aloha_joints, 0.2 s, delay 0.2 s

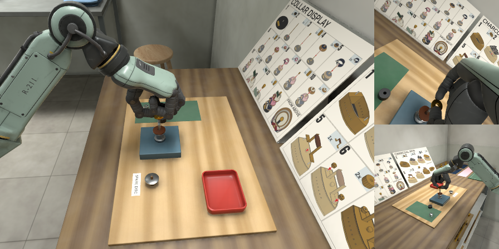R joints -13 41 92 -16 -95 18, 772 124 100, 5 -1 -100, 98 -20 5, 6, tips 22 38 128, 24 73 131, 8 52 81, -13 50 72. Torso joints 490. Camera 685 -341 480, 24 72 -65, 96 -30 3
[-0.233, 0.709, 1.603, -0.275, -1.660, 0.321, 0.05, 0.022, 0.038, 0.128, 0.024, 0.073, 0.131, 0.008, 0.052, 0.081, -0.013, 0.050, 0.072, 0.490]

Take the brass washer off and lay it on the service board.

[-0.233, 0.716, 1.604, -0.275, -1.670, 0.318, 0.00, 0.023, 0.045, 0.125, 0.025, 0.065, 0.128, 0.008, 0.053, 0.077, -0.013, 0.051, 0.068, 0.490]
